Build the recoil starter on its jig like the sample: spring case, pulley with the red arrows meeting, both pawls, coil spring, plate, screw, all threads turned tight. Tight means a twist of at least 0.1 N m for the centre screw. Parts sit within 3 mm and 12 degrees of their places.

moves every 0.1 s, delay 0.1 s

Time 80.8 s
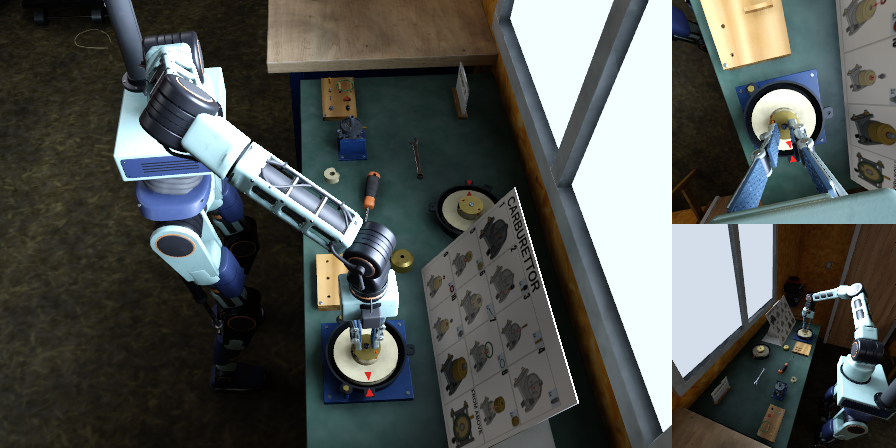C551 R507766391500600500596500529018e435661429

R500500500499447500500
R499501499500450500500e491513493
R500504500500469500500
R500507500
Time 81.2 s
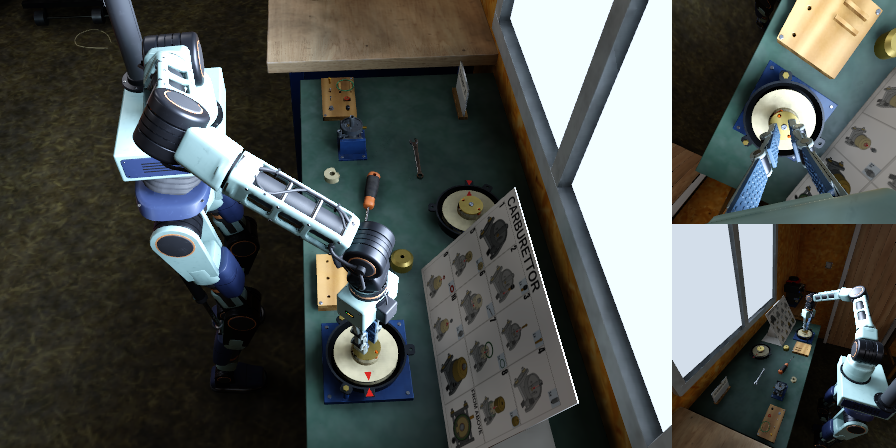C551 R507767391500600500557500582018e432666426

hold
R500502500500500500500
hold
hold
hold
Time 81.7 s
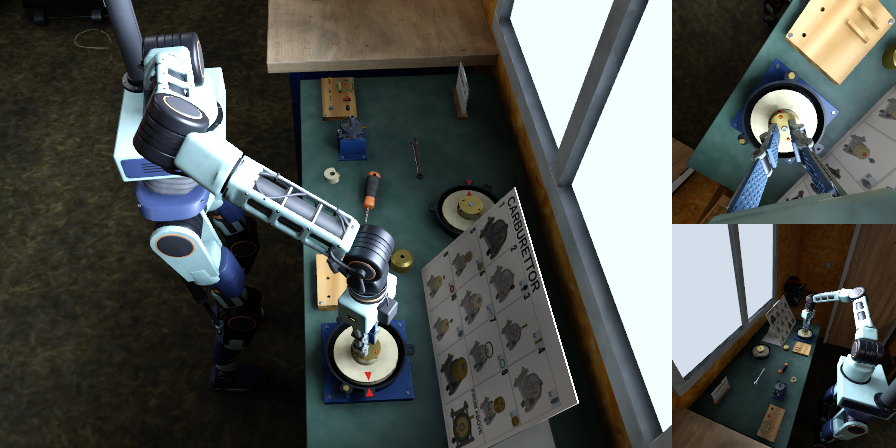C551 R507768391500600500556500583018e432666426

R500500500500500500482
hold
hold
hold
R500500499
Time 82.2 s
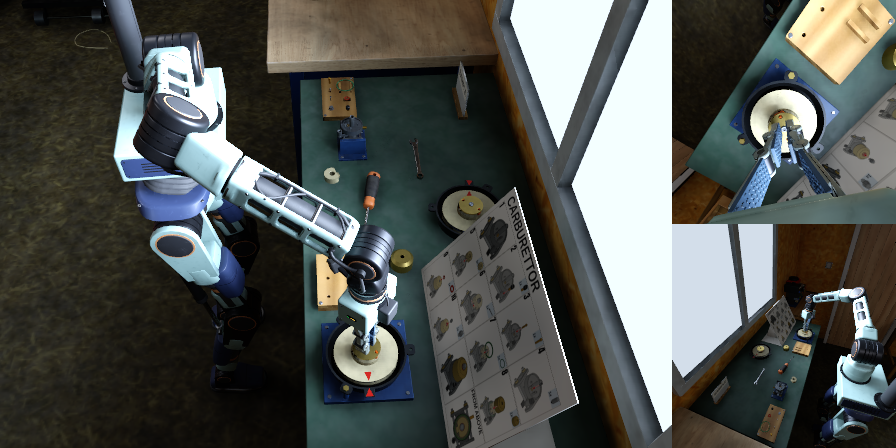C551 R507768391500600500556500583009e432666426

hold
R500500499500504500500
R500500500500523500500
R500500500500543500500
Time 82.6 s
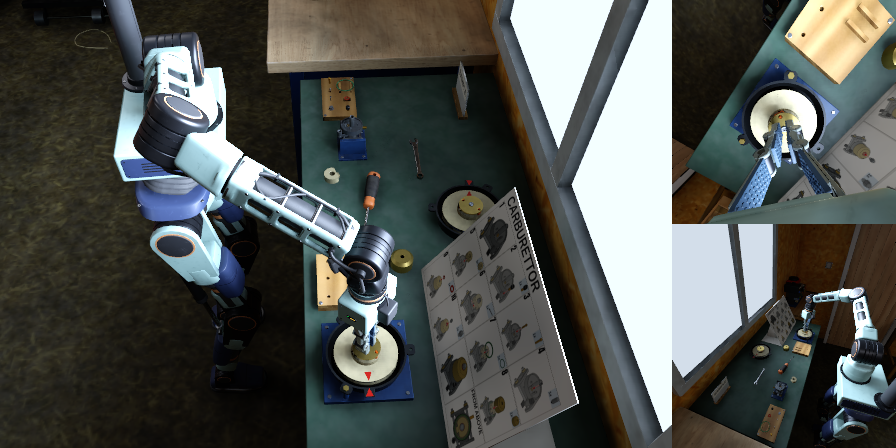C551 R507768391500600500562500579009e433665426

R500500499501553500500
R500500499501555500500e507491506
R500500499500555500500
R500500499500555500500
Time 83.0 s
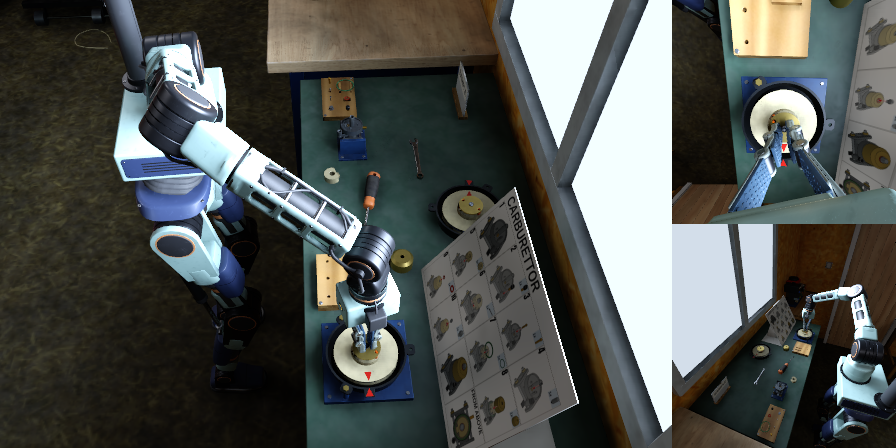C551 R507768391500600500600499503009e437661429

R500500499500555500500e509491507
R499500499500555501500
R499500499501554501500
R499500500501554500500
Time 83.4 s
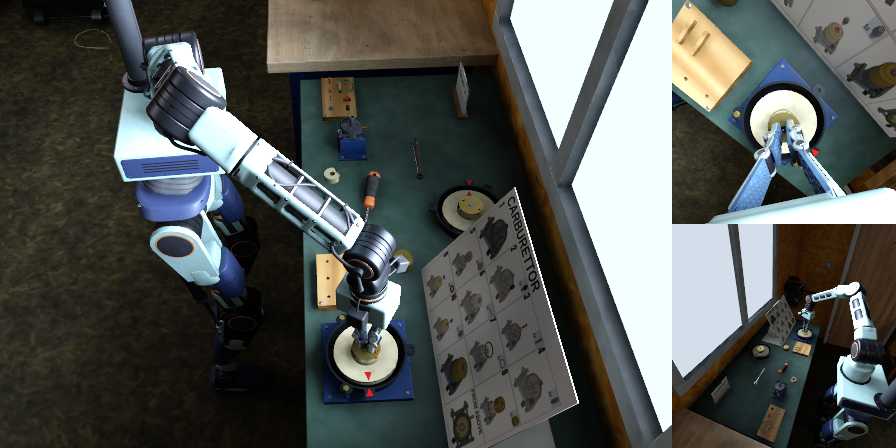C551 R508768391500600500570500428009e441657433

R499501500500554500500
R499501500501555501500e511493508
R498501500501555501500
R498501501501555501500
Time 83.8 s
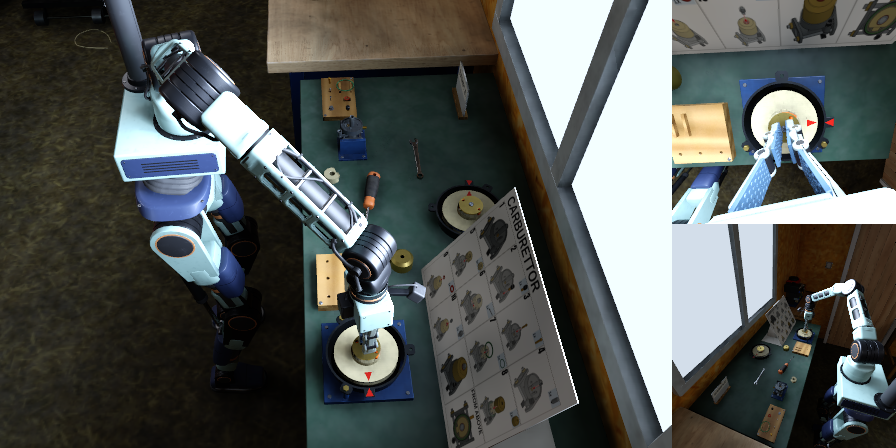C551 R508768391501600500496500400009e446654436

R498501501501555501500
R498501501501554501500e511496508
R499501502501555501500
R499501502501555500500
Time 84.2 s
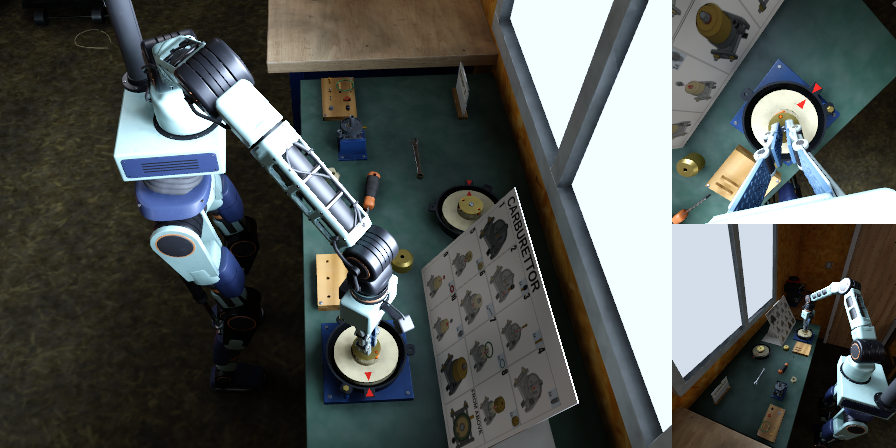C551 R508768391500600499431500428009e451651440

R499501502501554500500
R499501502501554500500
R499501502501555500500e512499509
R500501502501554500500
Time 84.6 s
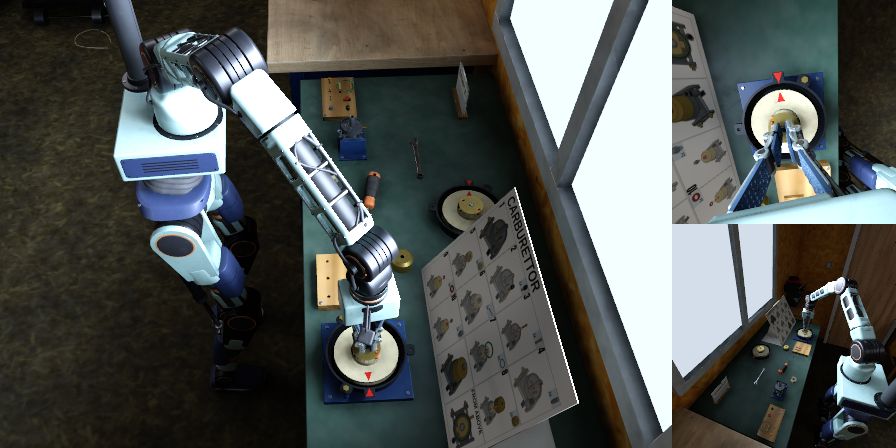C551 R508768391500600499400500501009e456650445

R500501502501555500500
R500501502501555500500
R501501502501555500500e512500509
R501501502501555500500
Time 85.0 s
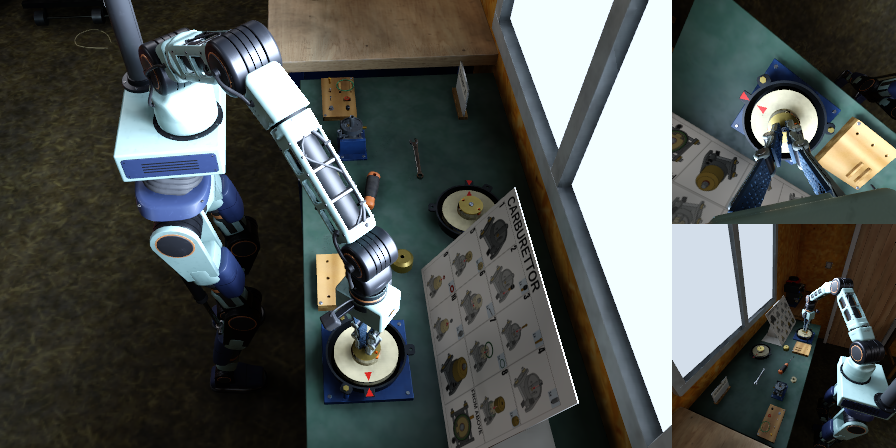C551 R507768391500600500432500574009e462649449

R501501502501555500500
R501501502501555500500
R501501501501554500500
R501501501501555500500e512503509
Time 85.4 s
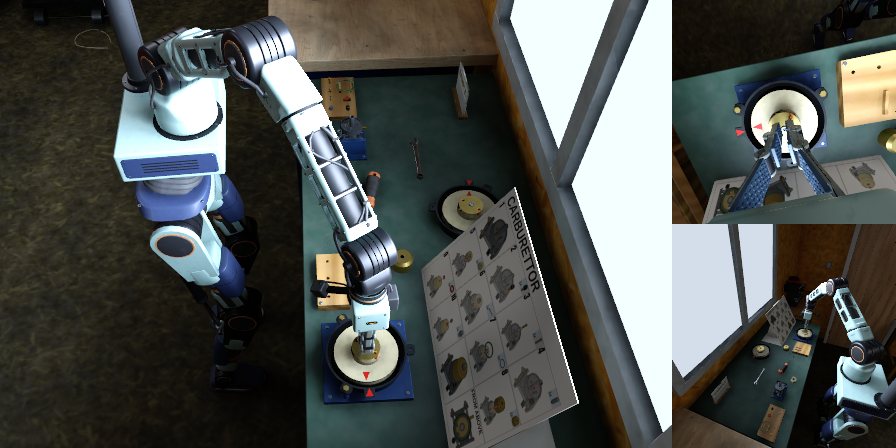C551 R507768391500600500508500600009e468650454

R501501501500555500500
R501501500500551500500
R501500500500532500500
R501500500500512500500
